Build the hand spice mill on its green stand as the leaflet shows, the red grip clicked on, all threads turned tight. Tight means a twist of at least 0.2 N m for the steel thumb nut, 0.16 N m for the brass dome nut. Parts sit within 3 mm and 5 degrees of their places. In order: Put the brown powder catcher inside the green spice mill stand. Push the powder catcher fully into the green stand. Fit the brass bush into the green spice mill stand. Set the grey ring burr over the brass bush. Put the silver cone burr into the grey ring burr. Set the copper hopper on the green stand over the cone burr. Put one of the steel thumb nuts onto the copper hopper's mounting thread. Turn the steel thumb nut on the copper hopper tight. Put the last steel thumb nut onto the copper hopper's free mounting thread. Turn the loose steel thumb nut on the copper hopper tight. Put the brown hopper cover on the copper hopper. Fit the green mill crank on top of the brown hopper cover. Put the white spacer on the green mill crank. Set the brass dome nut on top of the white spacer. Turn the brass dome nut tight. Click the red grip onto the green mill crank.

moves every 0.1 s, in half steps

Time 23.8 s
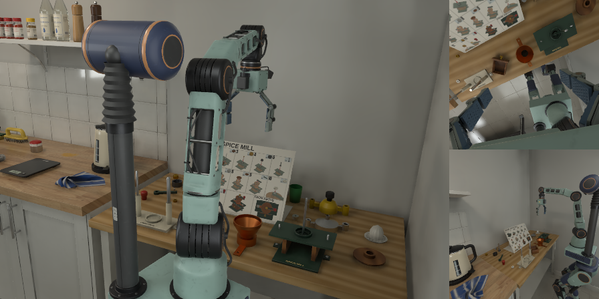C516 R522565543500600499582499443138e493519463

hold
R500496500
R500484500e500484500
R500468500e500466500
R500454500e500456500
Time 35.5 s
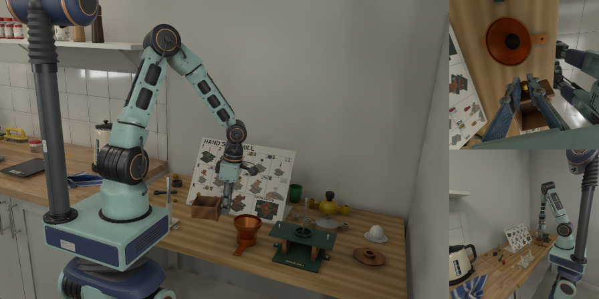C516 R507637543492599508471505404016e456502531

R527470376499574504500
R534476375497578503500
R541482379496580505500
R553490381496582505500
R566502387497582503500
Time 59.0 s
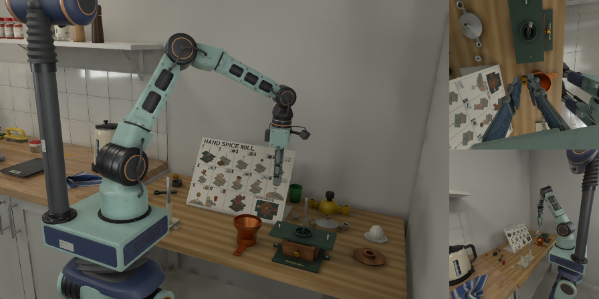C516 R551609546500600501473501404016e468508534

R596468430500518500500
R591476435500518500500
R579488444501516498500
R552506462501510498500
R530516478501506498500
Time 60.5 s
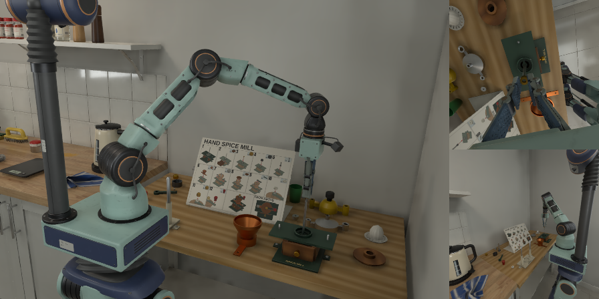C516 R571613531500600501460501409016e487519531

R500522500
R500532500
R500544500
R501562498
R501574498
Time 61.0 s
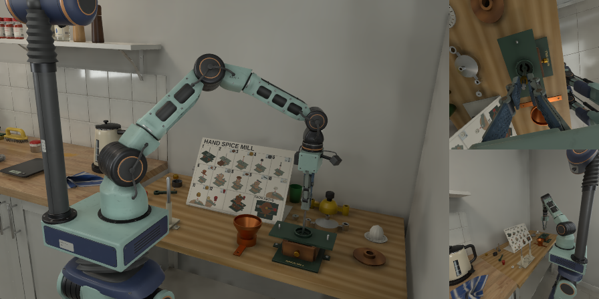C516 R571626531500600501460501409016e489522533

R498582499
R498580499e520534517
R498564499e518530516
R499548497497500501500e514522509
R499534497
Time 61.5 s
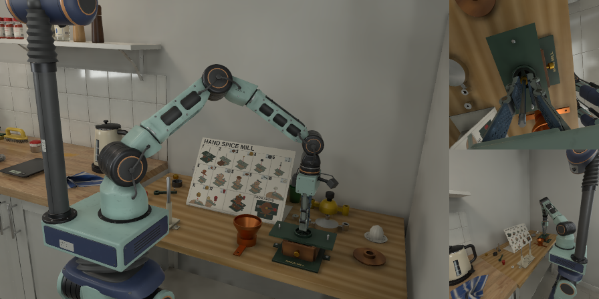C516 R571644531500600501460501408016e495530536

R499528497
R499514497
hold
hold
R499500497500502500510
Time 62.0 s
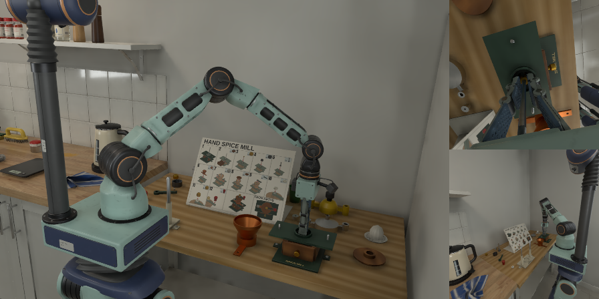C516 R571646531500600501460501409016e496532536

R499500497500502500506
hold
hold
hold
hold
R500472500
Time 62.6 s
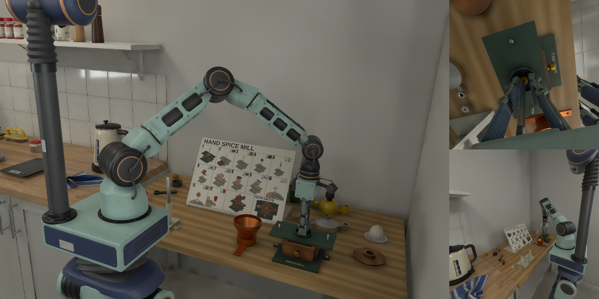C516 R571646531500600501459501409021e496532536

R500444500
R499426502
R499416502
R502412501
R501412498
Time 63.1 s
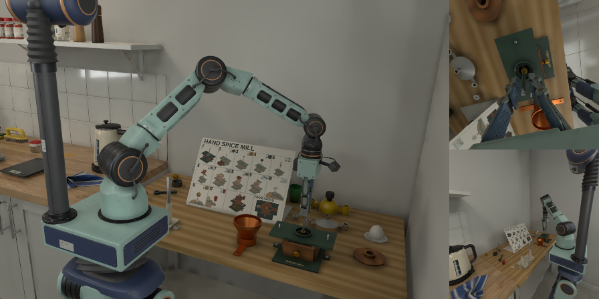C516 R571629531500600501459501409022e490523533

R499416502
R494422506500498500500
R471444524502498501500
R443466545503498499500
R420486565505498497500
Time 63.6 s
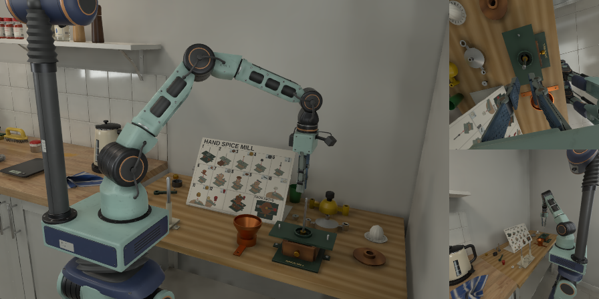C516 R565609536501600502460503408022e480514532

R404498576505498497500e417456509
R396508582505496497500e416460506
R393512583507496498505
R396514580507496498500
R398516580507496498511
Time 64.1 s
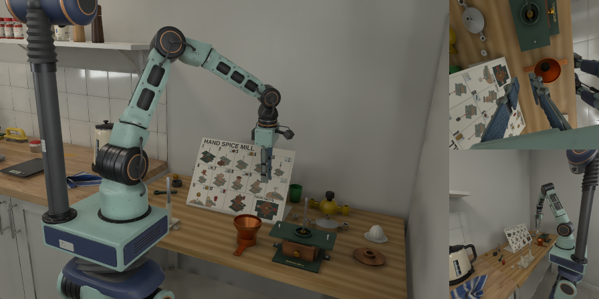C516 R540610556504600508463509408025e458503531

R396516582504496499500
R398516582505496497507
R400516581507494498500
R396518582507492498509
R396518582505492497500
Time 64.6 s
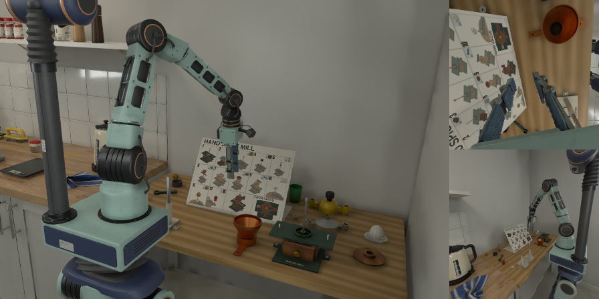C516 R512615579507599513467515407041e444499529

R398518582505492497510
R401520584505490497500
R400522587503488497511
R402524588501484496500
R406526587501482498511e462524546
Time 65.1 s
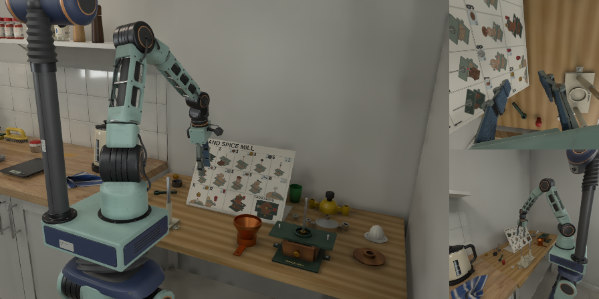C516 R485621602509598517477519404064e434501535

R409530592501476498500
R416532597499472496500
R423536601497464495500
R433542602496458494500
R444548608492446493500
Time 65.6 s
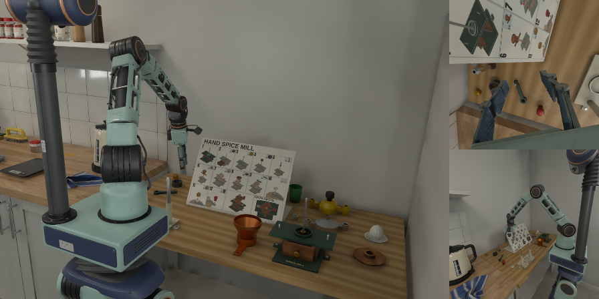C516 R460631632509598516509516402072e426513553

R451552612489436494500
R464556612489430496500
R475560610489424496500
R484564600489426496500
R492564584490436499500
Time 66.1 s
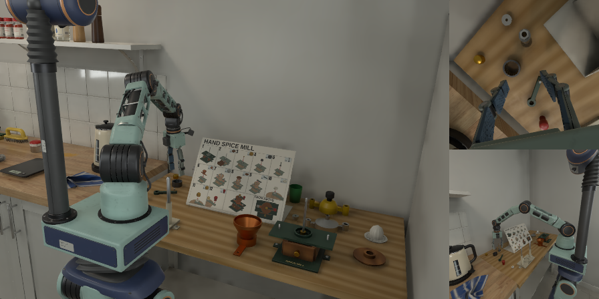C516 R450647661505600507568502427072e431542577

R497556554496456501500
R503542528500478500500
R503520511502490501500
hold
hold
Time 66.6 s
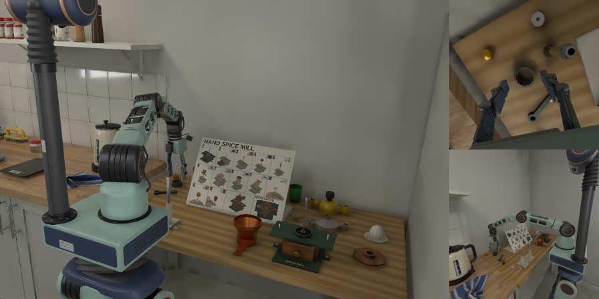C516 R449656669504600505583500444072e435558583

hold
R502500501
hold
R502500501
R502500501
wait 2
R499514502
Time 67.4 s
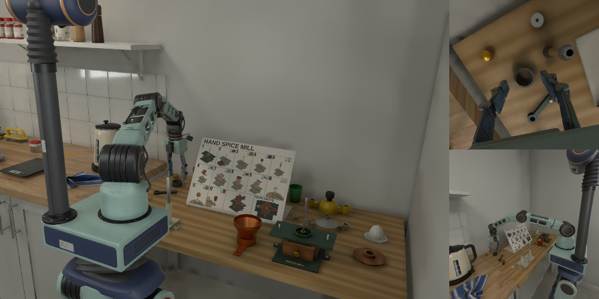C516 R450656669504600506583500444072e435558583

R499528502
R500532500
R500524500
R500514500
hold
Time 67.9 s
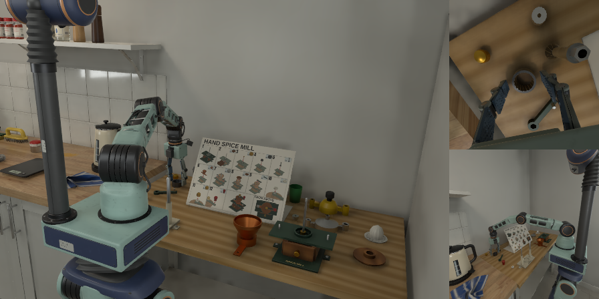C516 R449662669504600506583500444072e435562584

hold
R500498500500500500460
R500500500500500500460
R500500500500500500460
R500500500500500500460
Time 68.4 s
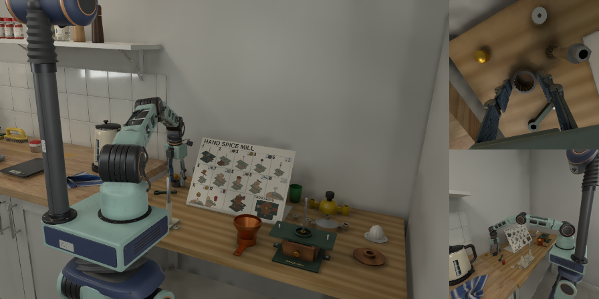C516 R450662669504600506583500444052e435562584

R500500500500500500460
R500500500500500500490
R500500500500500500490
R500500500500500500490
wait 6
R498500499
hold
hold
hold
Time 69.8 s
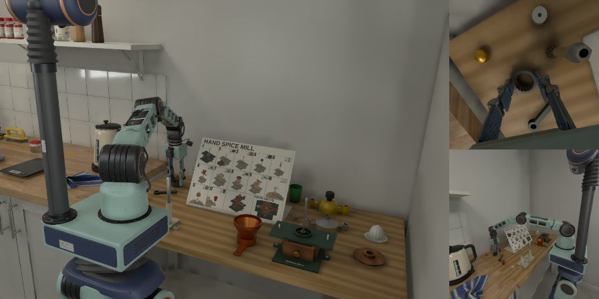C516 R449662669504600506583500444049e435562584

R501478498
R501456492500502500500
R505436472500506500500
R510428449497512501500
R517422421497518503500
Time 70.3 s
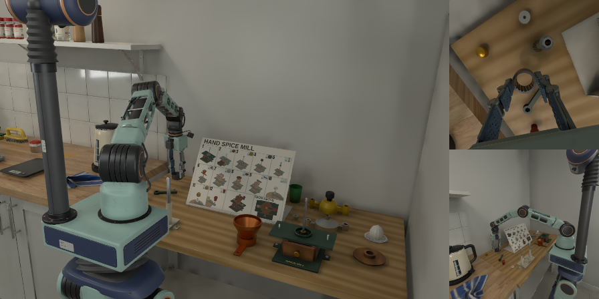C516 R451648661503600505579501438049e434547579

R523424404497522503500
R528428395497522503500
R531432392494524504500
R537438392494524504500
R543440392495524503500
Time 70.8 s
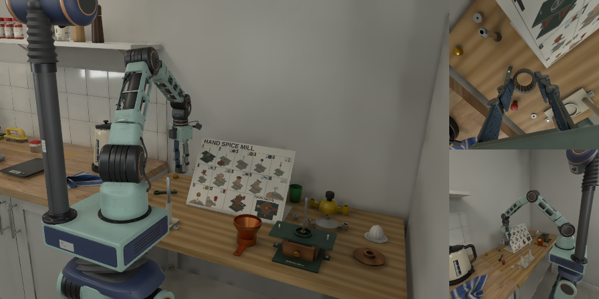C516 R459630633500600504563503423049e435518559

R551442395496524501500e503436427
R559444395496524501500
R566450401495522503500
R575454405496524501500
R582458409496522499500
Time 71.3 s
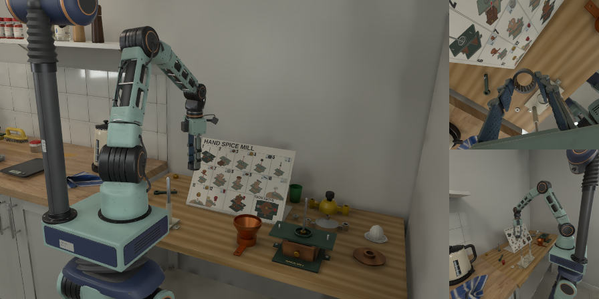C516 R477616605500600502544502410049e438503539

R588460411496522499500
R591464414496520499500
R596468418498520499500
R600470419499520497500
R601474421499520497500
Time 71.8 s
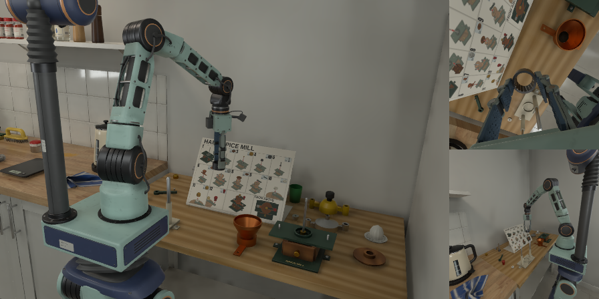C516 R502607581501600501526501404049e444498527

R601478423499518497500
R604480425499518497500
R606484425499518496500
R606488425499518496500
R606492425499520496500
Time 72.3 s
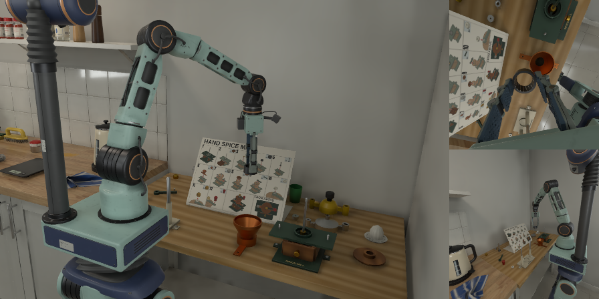C516 R530602560503600500509500400049e453499526

R606494425499520496500
R606498425501518496500
R606502427501518496500e563532518
R608506426501518496500
R600512432501516496500
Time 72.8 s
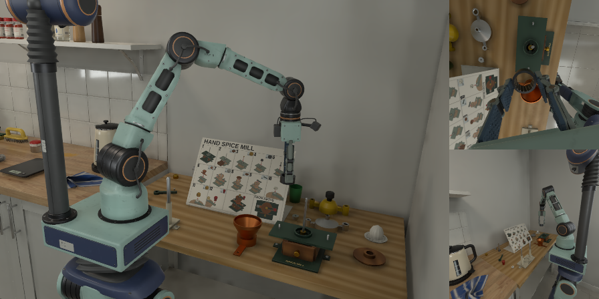C516 R559603539505600500492501400049e470507530

R586522437499514496500
R566534452499512496500
R535552476
R513570494
R499582502
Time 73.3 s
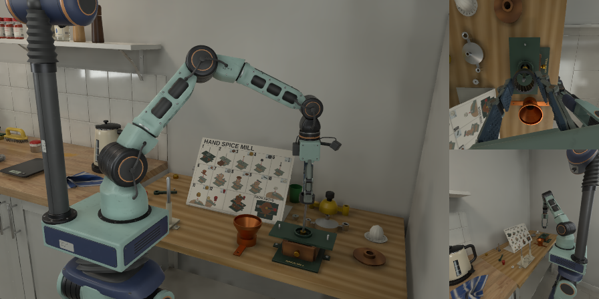C516 R571617531506600500485501401049e484516530

R497586501
R497586501
R497580501
R498564499
R500544500
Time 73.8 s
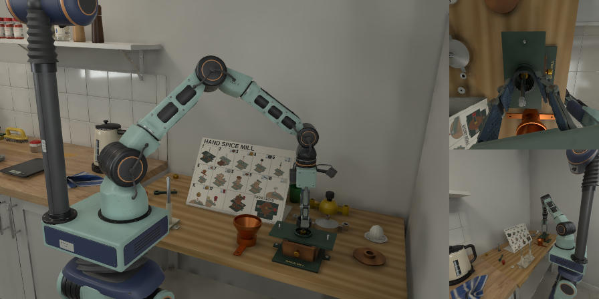C516 R571638531506600500485501401049e490523533

R500522500
hold
hold
R498498499
hold
R499504502
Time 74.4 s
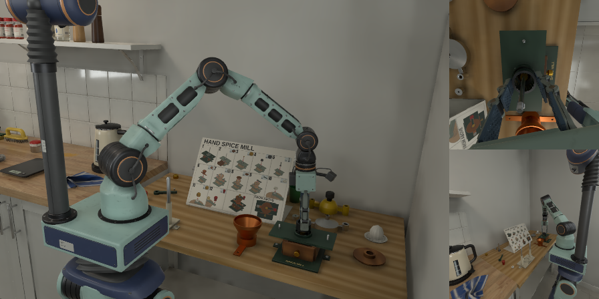C516 R571640531507600500485501401049e491524533

R501508503499500502500
R501510503
R500508500
R500510500
R500512500
